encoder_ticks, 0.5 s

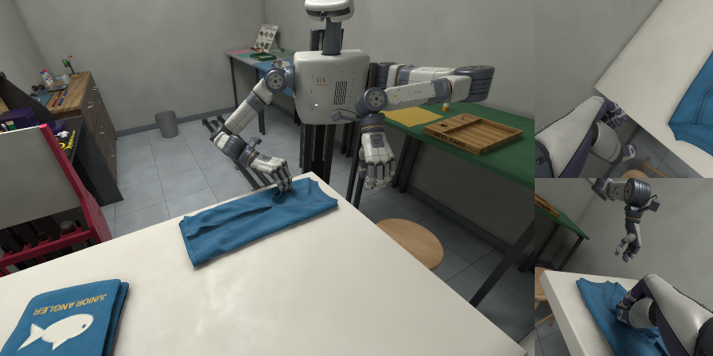R joints 11 47 -8 113 98 -57 -46, 494 -186 836, 25 48 -84, 38 75 54, 0, tips 14 38 126, 20 51 126, 4 50 126, -13 47 122, -28 49 110. L joints 100 27 -96 107 61 -83 88, 561 44 903, 0 0 -100, -100 -8 0, 42, tips 15 -18 124, 21 -75 126, 4 -76 125, -12 -76 122, -27 -78 109. Torso joints 568. Base. Camera 1184 -205 1362, -81 -6 -58, -4 100 -5
2175,2580,1961,3336,3160,1404,1523,0,14,38,126,20,51,126,4,50,126,-13,47,122,-28,49,110,3183,2356,953,3269,2738,1105,3045,42,15,-18,124,21,-75,126,4,-76,125,-12,-76,122,-27,-78,109,568,0,0,2048

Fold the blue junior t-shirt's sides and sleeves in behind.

2156,2538,1982,3306,3203,1416,1449,0,17,62,117,20,40,121,4,44,123,-13,47,122,-28,49,110,3183,2356,953,3269,2738,1105,3045,42,15,-19,124,21,-75,125,4,-76,125,-13,-76,122,-27,-78,109,568,0,0,2048
